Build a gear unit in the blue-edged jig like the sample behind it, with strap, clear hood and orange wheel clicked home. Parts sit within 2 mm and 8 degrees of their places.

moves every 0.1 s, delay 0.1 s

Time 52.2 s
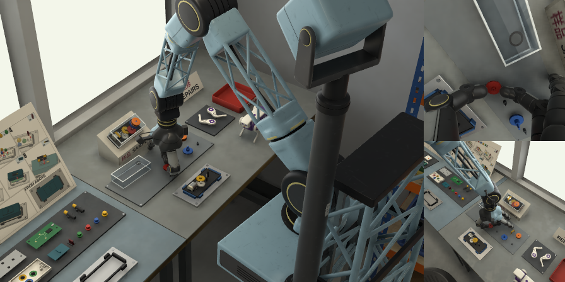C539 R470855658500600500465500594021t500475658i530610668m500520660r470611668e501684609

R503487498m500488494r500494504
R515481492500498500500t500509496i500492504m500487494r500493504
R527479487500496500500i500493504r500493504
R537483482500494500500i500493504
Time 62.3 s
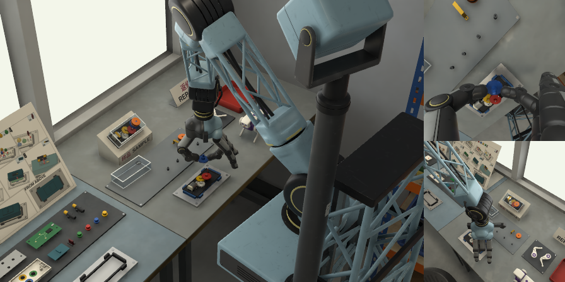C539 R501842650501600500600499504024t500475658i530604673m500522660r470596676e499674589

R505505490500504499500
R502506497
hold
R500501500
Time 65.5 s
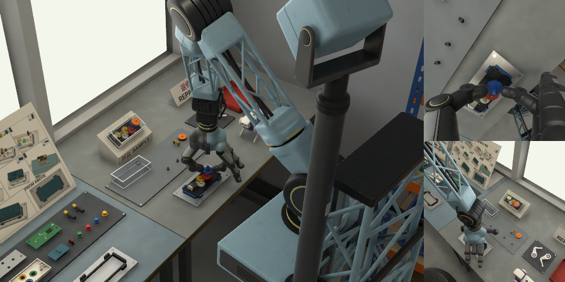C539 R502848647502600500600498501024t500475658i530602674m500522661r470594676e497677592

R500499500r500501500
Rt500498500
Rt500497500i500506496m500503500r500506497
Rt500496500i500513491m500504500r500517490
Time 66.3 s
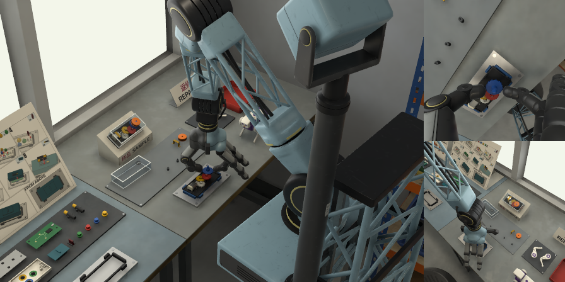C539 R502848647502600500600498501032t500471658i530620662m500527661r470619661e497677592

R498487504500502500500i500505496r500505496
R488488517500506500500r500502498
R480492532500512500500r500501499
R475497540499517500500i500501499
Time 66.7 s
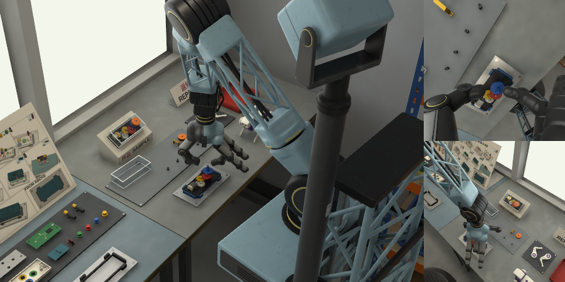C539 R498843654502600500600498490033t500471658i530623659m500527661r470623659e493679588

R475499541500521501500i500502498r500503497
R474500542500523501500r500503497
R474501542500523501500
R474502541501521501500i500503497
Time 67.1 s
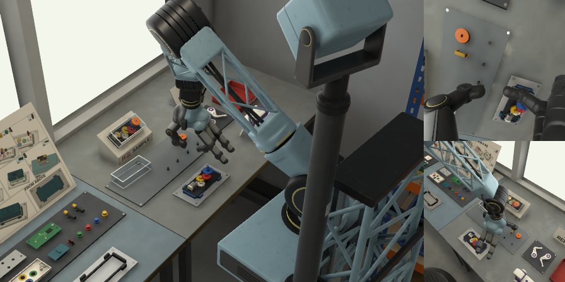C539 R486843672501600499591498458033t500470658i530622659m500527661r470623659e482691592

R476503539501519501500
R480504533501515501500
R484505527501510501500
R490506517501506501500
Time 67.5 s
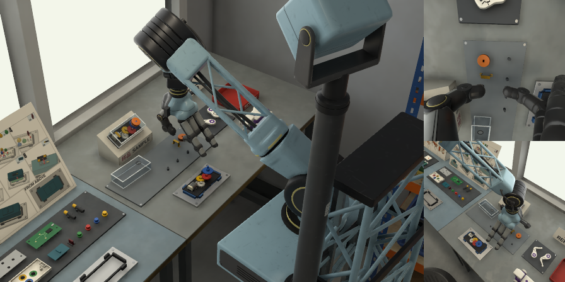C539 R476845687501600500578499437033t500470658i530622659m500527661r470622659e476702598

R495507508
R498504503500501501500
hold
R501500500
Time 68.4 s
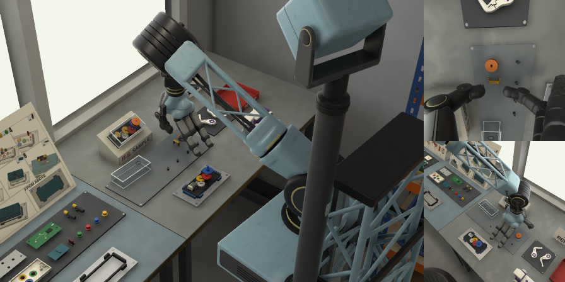C539 R475848688500600500577500436032t500471658i530623659m500526661r470622659e475705600

R501516500501499500500t500501500i500502498m500498500e495510503
R500514500m500499500
R500510500t500503499i500497502m500495498r500501499
R500508500t500501500i500501499m500499500r500503497
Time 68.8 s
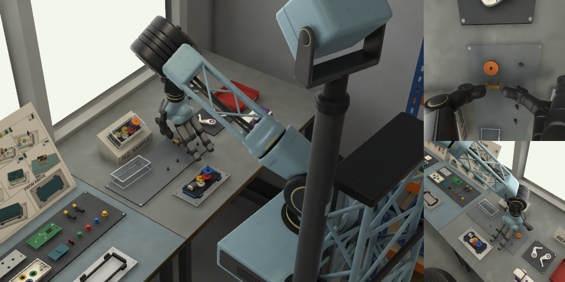C539 R475854689500600500578500437027t500473658i530624658m500523660r470621660e474709601

Ri500501499m500498500
Rt500501500m500502501r500505496
hold
Rt500501500
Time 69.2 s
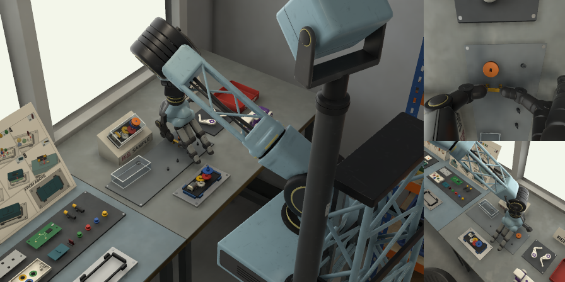C539 R475855689500600500578500437025t500474658i530624657m500522660r470622659e474709602

Rt500502500m500499500
Rt500505500m500496500
hold
Rt500504500m500496500
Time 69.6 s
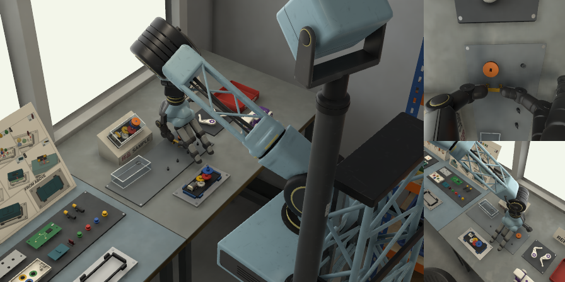C539 R475855689500600500578500437019t500478658i530624657m500520660r470625657e474709602

Rt500499500m500499500
Rt500501499i500497502m500495498r500497502
Rt500504497i500493506m500490495r500493506
Rt500507496i500492506m500487493r500493506
Ri500492506m500489495r500492506
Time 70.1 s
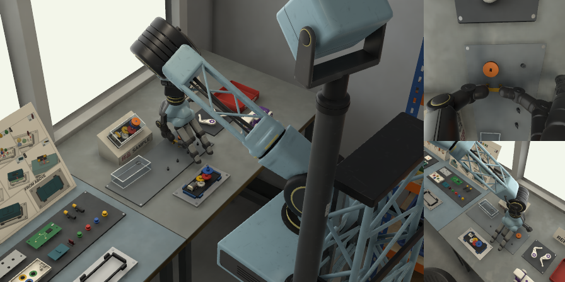C539 R475855689500600500578500437016t500478657i530619662m500518658r470620661e474709602

Rt500507497i500492506r500492506
Rt500508497i500492505m500489496r500492506
Ri500492505r500492505
Rt500508497i500492505m500489495r500492505
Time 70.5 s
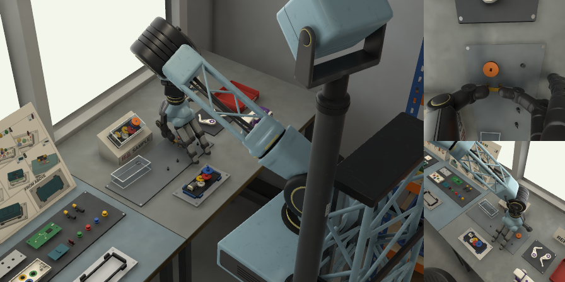C539 R475854689500600500578500437015t500479657i530608669m500517659r470609669e474709602

R500500500i500492504r500492505
R500494500t500505498i500493504m500492497r500492505
R501485497i500495503m500493497r500495503
R504474487500499500500i500499501m500492497r500499500
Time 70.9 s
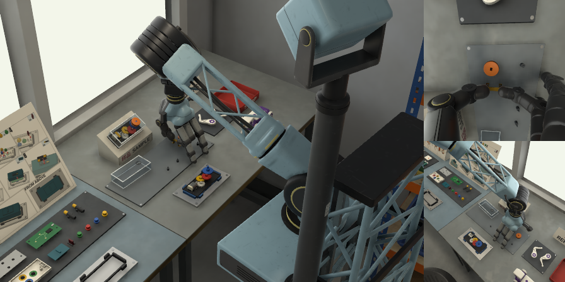C539 R475850688500600500578500437015t500479658i530601673m500517659r470601674e474707600

R507468475t500507497m500491496
R510474463499498500500t500508497m500490496r500499500
R512484455t500508496i500499501m500489495
R513492452500498499500t500509496i500498501m500488495r500497501
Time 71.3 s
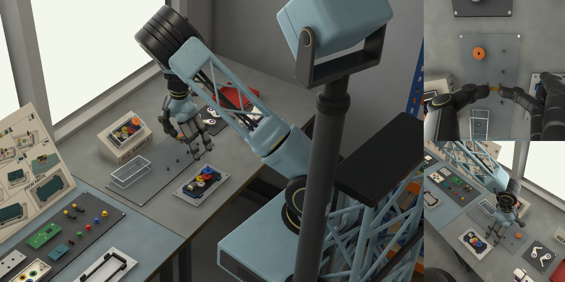C539 R480840671499600500579501439015t500479658i530601673m500517660r470600674e479693589

R513496450500498499500t500509495i500496502m500487494r500496502
R513500449e508480472
R513502450499498499500i500496502r500497502e508482474
R513503451e509483477
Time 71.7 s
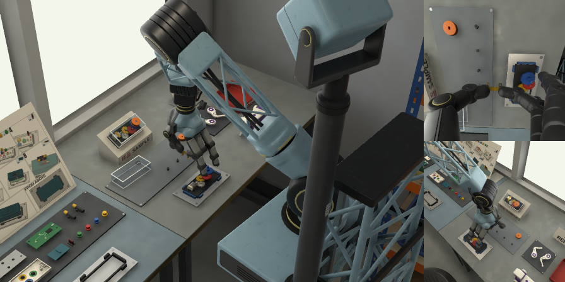C539 R486840652500600501581501441015t500479658i530597675m500518660r470597675e484682577

R512505454499499500500e510485481
R510510462499499500500e506491489
R508514471e502497497
R504514484
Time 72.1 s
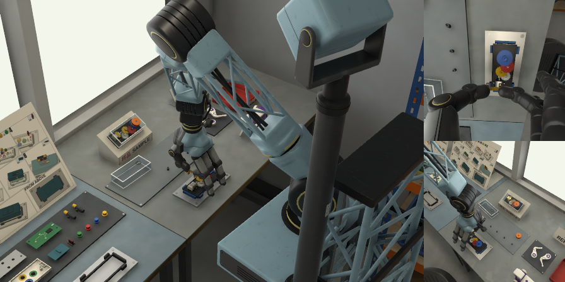C539 R491845634500600500582501442015t500479658i530595676m500518660r470596676e488678572

R502511494
R500507499
R500502500
hold
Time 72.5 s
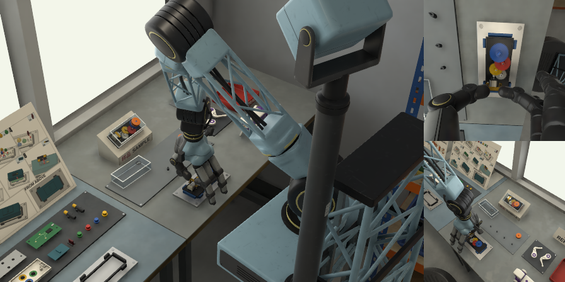C539 R491847634500600500582500442015t500479658i530595676m500518660r470596676e487679574

hold
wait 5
R500501500
R499502500
R499503500
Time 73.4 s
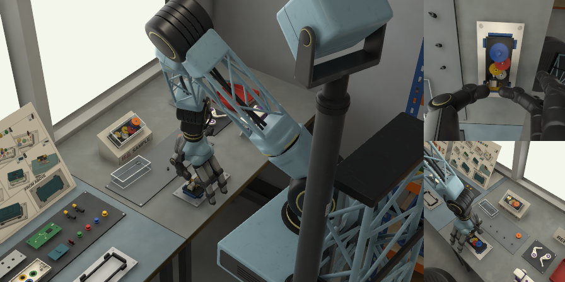C539 R491848634500600500582500442015t500479658i530595676m500518660r470596676e486679574

R500504500
R500505500
R500504500
R500502500
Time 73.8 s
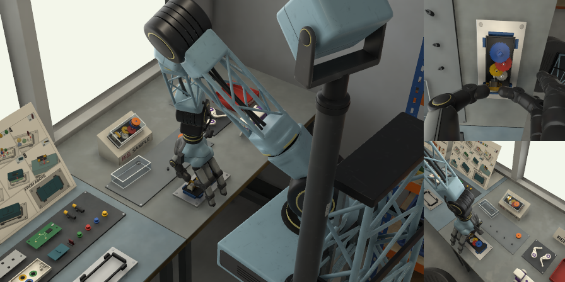C539 R491849634500600500582500442015t500479658i530595676m500518660r470596676e486681575

R501501500
R500502500
R500503500
R500503500
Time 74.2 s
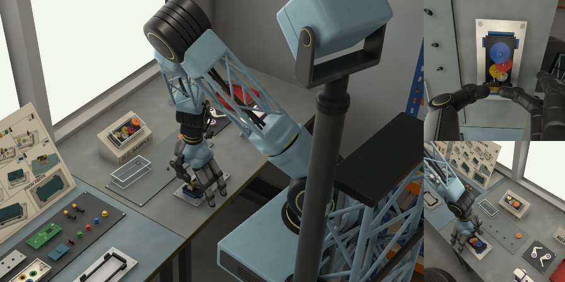C539 R491850634500600500582500442015t500479658i530595676m500518660r470596676e485681576

R500503500
R500502500
hold
R500500500
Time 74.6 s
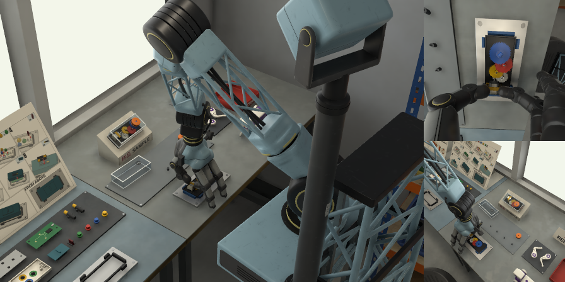C539 R491851634500600500582500442015t500479658i530595676m500518660r470596676e485681576

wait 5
R500501500
R500503500
R500505500
R500507500
R500509500
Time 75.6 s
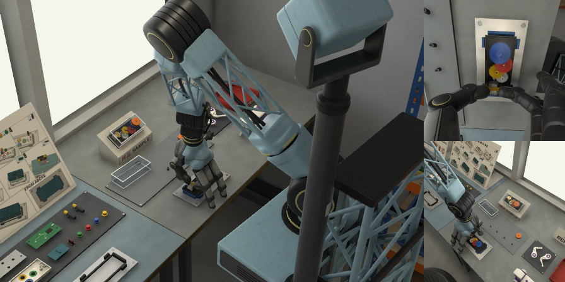C539 R491852634500600500582500442016t500479657i530595676m500518659r470596676e485682577

R500509500
R500510500
R500510499
R500510499
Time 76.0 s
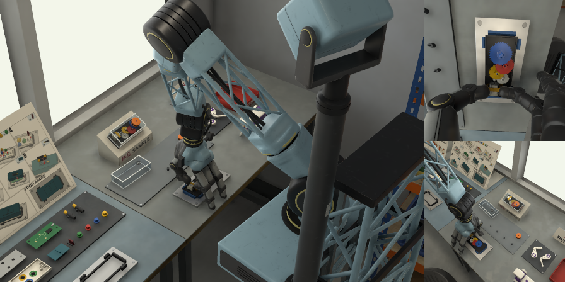C539 R491852634499600500582501442016t500479656i530595676m500519658r470596676e485682578

hold
R500507499
R500505499
R500503499
R500500499
R500498499
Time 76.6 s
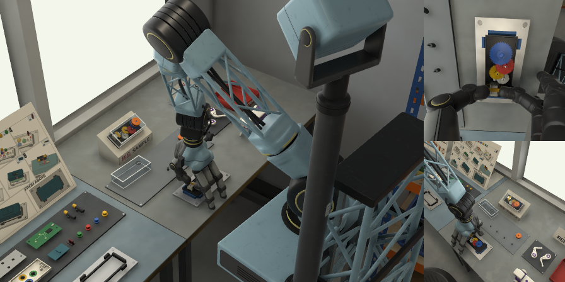C539 R491852634500600500582500442016t500479656i530595676m500519659r470596676e485682577

R500497499
R500497500
R500497500
hold
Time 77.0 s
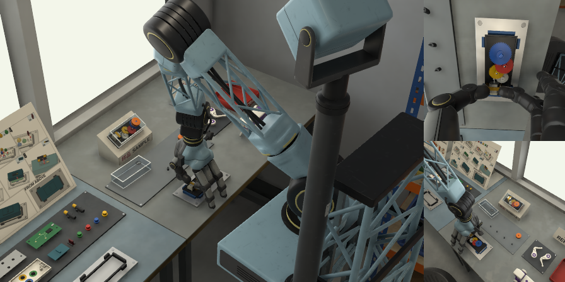C539 R491851634500600500582500442015t500479658i530595676m500518660r470596676e485681576

hold
Rr500499500
R500502500t500504498m500493497
R500504500t500499500m500499500r500501500
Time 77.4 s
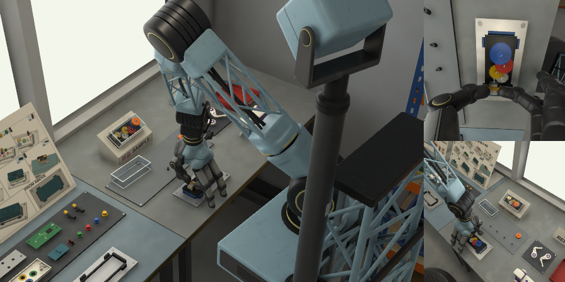C539 R491851634500600500582500442015t500479658i530595676m500518660r470595676e485681577

Rm500501500r500501500
R500500500t500499500
Rt500499500m500502500
Rt500498500m500502500
Rt500495500m500505500
hold
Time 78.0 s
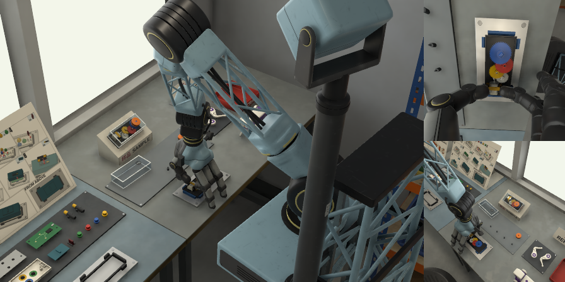C539 R491851634500600500582500442021t500477658i530595676m500521660r470596676e485682577

Rt500497500i500508496m500503500r500508496
R500499500t500499500i500517491r500516491
R499492500t500497500i500517490m500503500r500521487
R496485501t500493501i500516489m500506500r500519487
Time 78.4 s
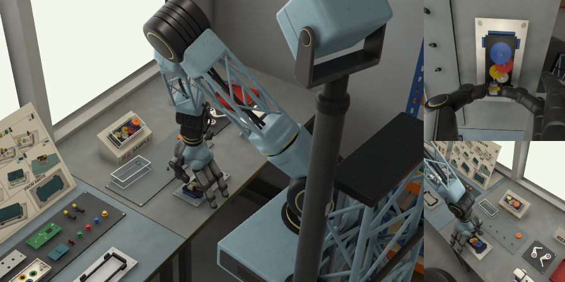C539 R491849634500600500582500442028t500473657i530611668m500525660r470613666e486681576

R482483505t500490501i500514489m500509500r500513490
R466485511500501500500t500489504i500511491m500511503r500508493
R455489514500502500500t500488509i500507494m500512509
R452492515500502500500t500489512m500511512r500504496
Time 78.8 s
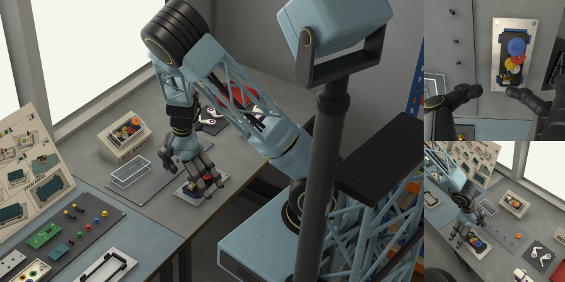C539 R475843638500600500580500441054t500461663i530623658m500539666r470621661e482682568

R452494516500502500500i500502499m500507510
R452497516500502500500m500503505e478522491
R452498516500502500500
R453499515500502501500t500498501
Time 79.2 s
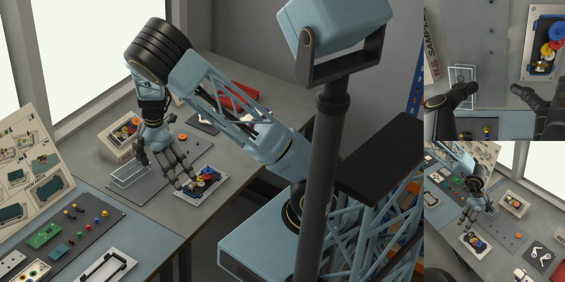C539 R454842644501600500578499438066t500454672i530625657m500544674r470621661e473691564

R461500513t500501499
R469502510501501501500
R480504507t500501499
R490506504
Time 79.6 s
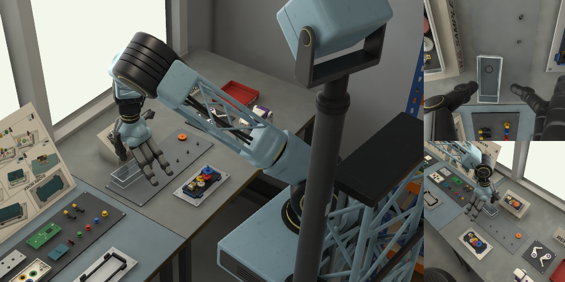C539 R442843648501600500578500437066t500455671i530625657m500544674r470621661e468698564

hold
R499501500
hold
hold
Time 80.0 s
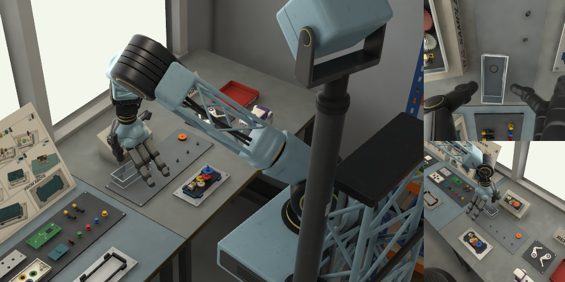C539 R441844648500600500578500437066t500455671i530625657m500544674r470621661e467699564

hold
R500506500
R500513501
R499515501
R500513501
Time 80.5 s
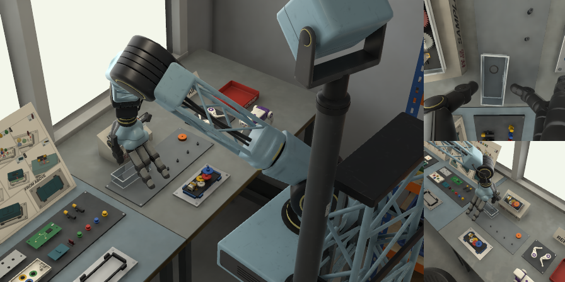C539 R441847648500600500578500437066t500455671i530625657m500544674r470621661e466701566

R500511501
R500508500
R500504500
hold
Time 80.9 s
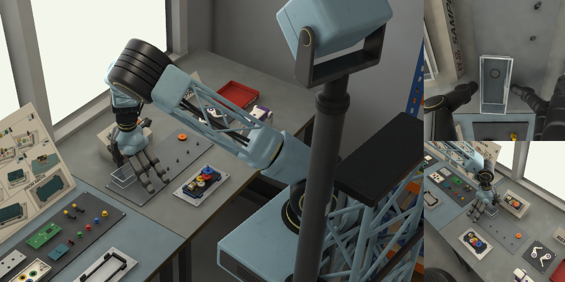C539 R441852648500600500578500437066t500455671i530625657m500544674r470621661e465704567

hold
hold
Rt500504495m500496495r500504496
Rt500505492m500495492
Rt500505492m500495492
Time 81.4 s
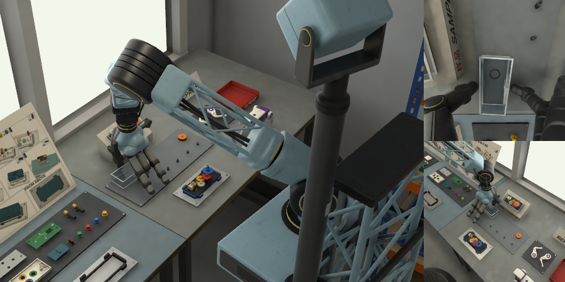C539 R441852649500600500578500437061t500457669i530625657m500541671r470621661e465703567

Rm500496493
Rt500501497m500496494
Rt500501502m500498500
Rt500502506i500497503m500493501r500502498
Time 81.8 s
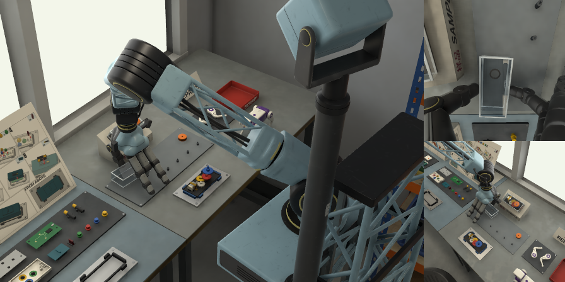C539 R441852649500600500578500437053t500460662i530625657m500537662r470620661e465703567

Rt500507504i500493506m500487499r500498502
Rt500509502i500491508m500485497r500494505
Rt500510498i500492506m500486493r500493505
Rt500511494i500492506r500493505
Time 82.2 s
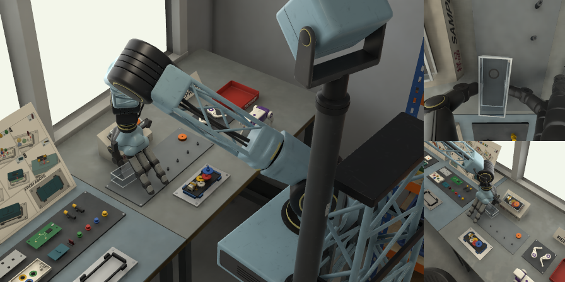C539 R441852649500600500578500437050t500460668i530616664m500534664r470615666e465703567

Rt500512493i500493505r500495504
Ri500497502m500488495r500494504
R501496500t500511495r500495503
R503490499t500510496r500498501
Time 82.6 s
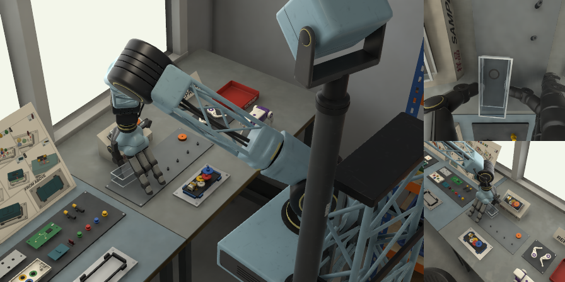C539 R441851649500600500578500437050t500462665i530606672m500535663r470605672e465703567

R512485497
R527483495
R540485493500499500500e516476496
R545486493501498500500
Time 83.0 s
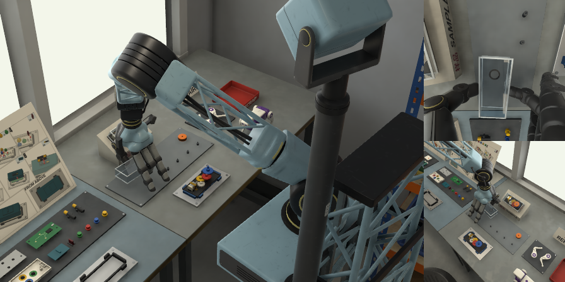C539 R449845647500600501578501437050t500461664i530605672m500535662r470602674e471695566

R546487492501498499500
R546488491501498499500
R546488491502498499500
R547488491502498499500
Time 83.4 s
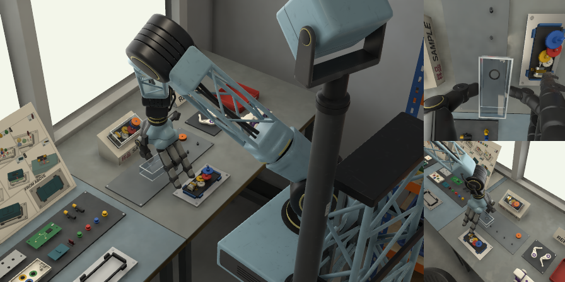C539 R472839644499600503580503440050t500461664i530605672m500535662r470603674e481683566

R546489492501498499500
R545490492501498499500
R540493493
R534496493
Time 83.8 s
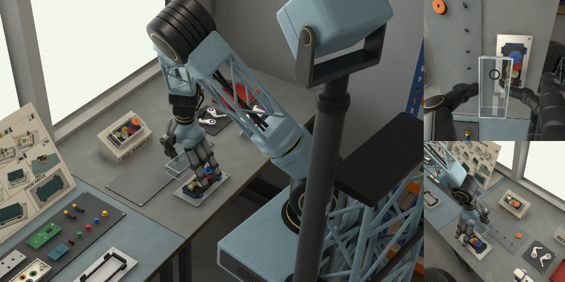C539 R491835641499600505582504443050t500461664i530605672m500535662r470603674e492673568

R523501496500500499500m500487497
R512505498
R505505499
R501503500
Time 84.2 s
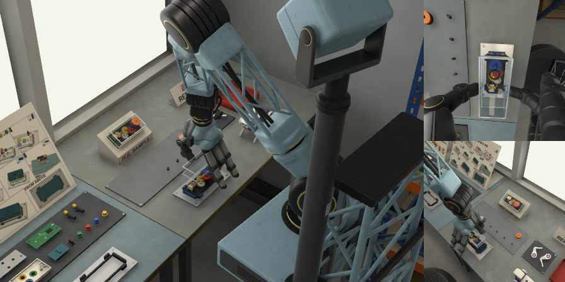C539 R498836640500600505582503443050t500462664i530605672m500535663r470603674e495671571

hold
hold
hold
hold
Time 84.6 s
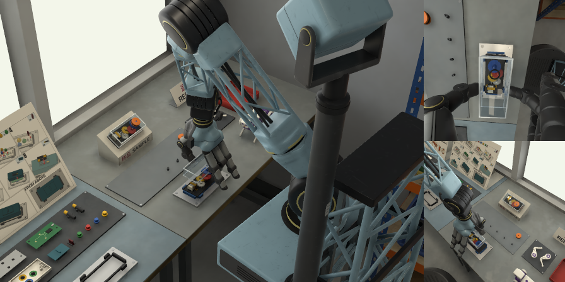C539 R498836640500600505582503443050t500462664i530605672m500535663r470603674e494672571

R500510501499500499500
R499519501499500498500
R498523501499499497500
R499521500499499498500
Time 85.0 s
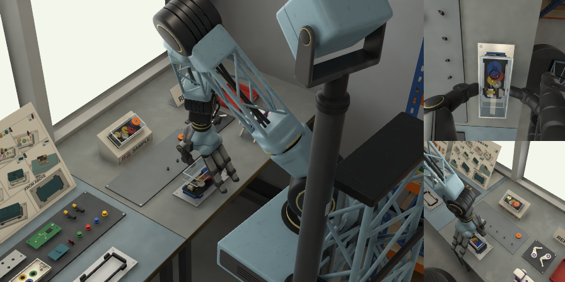C539 R498843640503600504582500443050t500462664i530605672m500535663r470603674e489677574

R500516500499500499500
R500511501
R500506500
hold
